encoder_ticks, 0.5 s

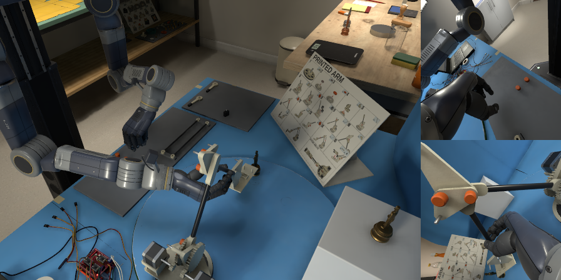R joints 7 19 -18 73 60 -21 51, 650 -41 207, 46 89 2, 83 -43 -35, 5, tips 15 35 124, 21 56 125, 4 55 126, -12 50 122, -28 52 109. L joints 42 4 -61 107 41 -101 -74, 298 26 102, 2 0 -100, 26 97 1, 12, tips 15 -27 124, 15 -66 125, 6 -43 75, -10 -40 66, -22 -39 59. Torso joints 622. Base. Camera 901 -576 816, -37 67 -65, 88 48 -1
2132,2265,1841,2879,2734,1809,2634,5,15,35,124,21,56,125,4,55,126,-12,50,122,-28,52,109,2521,2098,1351,3268,2517,899,1205,12,15,-27,124,15,-66,125,6,-43,75,-10,-40,66,-22,-39,59,622,0,0,2048

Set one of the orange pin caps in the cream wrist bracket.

2132,2265,1841,2878,2735,1810,2633,0,17,51,118,20,47,122,5,50,123,-12,50,122,-28,52,109,2514,1969,1368,3257,2408,809,970,13,16,-27,125,15,-66,125,6,-43,75,-10,-41,66,-22,-39,59,622,0,0,2048
